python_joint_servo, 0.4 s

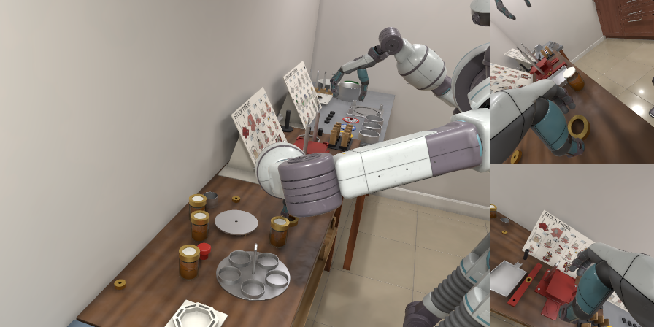R joints 1 61 40 130 64 -89 21, 481 -514 337, 0 0 -100, 100 -5 0, 80, tips 21 7 153, 34 108 154, 9 108 154. L joints 91 35 -104 103 96 -40 -40, 559 -36 46, 0 1 -100, 14 99 1, 71, tips 21 -12 153, 34 -103 155, 9 -104 155. Torso joints 523. Base. Camera 307 1305 862, 27 -86 -43, -94 -33 7
right.servo_j([0.010, 1.061, 0.692, 2.269, 1.124, -1.558, 0.371])
right.gripper.move(0.080)
right.move_thumb(0.021, 0.007, 0.153)
right.move_index(0.034, 0.108, 0.154)
right.move_middle(0.009, 0.108, 0.154)
left.servo_j([1.596, 0.614, -1.808, 1.791, 1.679, -0.701, -0.699])
left.gripper.move(0.071)
left.move_thumb(0.021, -0.012, 0.153)
left.move_index(0.034, -0.103, 0.155)
left.move_middle(0.009, -0.104, 0.155)
torso.move(0.523)
base.move(0.000, 0.000, 0.000)

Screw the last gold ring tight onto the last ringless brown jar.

left.servo_j([1.590, 0.615, -1.810, 1.790, 1.674, -0.697, -0.701])
